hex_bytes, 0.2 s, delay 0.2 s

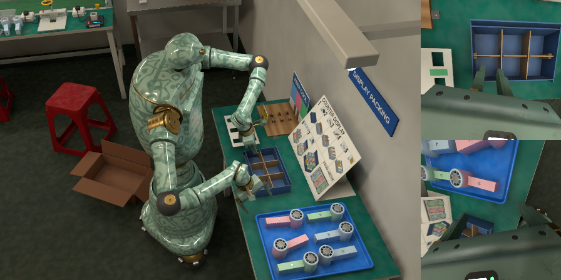R 165 1367 991, 42 91 -1, -80 37 -48, 110. L 179 1387 1310, 35 94 -2, -4 -1 -100, 24. Base. Camera 1489, -2 71 70, 100 2 0

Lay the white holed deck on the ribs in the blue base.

8008008008008008000007926F07E377B7FE9B1B90800800800
